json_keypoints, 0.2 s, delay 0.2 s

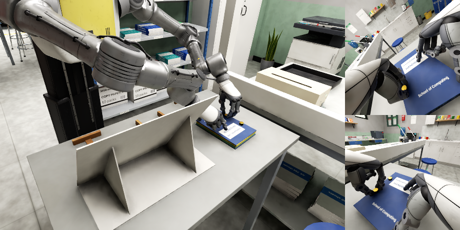R 565 208 38, -1 53 -85, 100 -2 -2, 73, tips 8 -12 132, 16 107 135, 7 47 81, -11 43 72. L 584 309 41, 3 -1 -100, -97 25 -3, 13, tips 16 -34 135, 26 -63 136, 7 -63 136, -11 -43 71. Base. Camera 832 -529 565, -46 70 -55, 82 57 4
{"right": {"points": [566.1, 144.0, 139.4, 518.5, 208.6, 38.7, 612.0, 206.9, 36.9], "thumb": [8.5, -12.3, 131.8], "index": [16.5, 107.4, 135.5], "middle": [6.5, 47.2, 80.6], "ring": [-10.9, 43.4, 71.5]}, "left": {"points": [581.1, 310.5, 160.7, 568.3, 313.5, 40.3, 600.4, 305.3, 41.3], "thumb": [15.8, -34.0, 134.7], "index": [25.5, -63.2, 135.6], "middle": [7.0, -63.2, 136.2], "ring": [-10.6, -43.3, 71.3]}, "base": [0.0, 0.0, 0.000]}

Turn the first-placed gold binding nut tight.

{"right": {"points": [565.8, 143.7, 126.5, 524.8, 207.8, 25.8, 603.2, 206.2, 23.4], "thumb": [9.4, -6.0, 133.7], "index": [11.5, 97.5, 136.6], "middle": [6.3, 46.9, 81.1], "ring": [-10.3, 43.1, 71.3]}, "left": {"points": [582.3, 310.9, 159.2, 572.1, 313.2, 38.9, 598.8, 306.3, 39.6], "thumb": [16.1, -39.7, 132.3], "index": [25.3, -56.6, 134.4], "middle": [6.6, -58.0, 133.8], "ring": [-10.6, -43.3, 70.2]}}
